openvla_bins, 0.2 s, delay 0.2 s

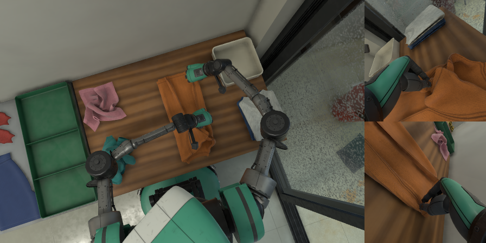R 50 -211 1190, -9 -12 99, -96 27 -5, 0, tips 14 37 126, 17 50 125, 6 44 70, -10 40 61, -21 40 55. L 97 14 1148, 1 18 98, -92 39 -6, 0, tips 14 -39 126, 16 -54 126, 6 -44 67, -9 -40 60, -21 -40 54. Base. Camera 1164, 0 -17 -99

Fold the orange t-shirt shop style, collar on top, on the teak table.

125 128 124 130 130 128 0 128 128 128 128 128 128 128 128 127 128 129 127 128 128 127 134 128 118 128 128 126 0 128 128 128 128 128 128 128 128 127 127 127 128 128 128 127 128 128 128
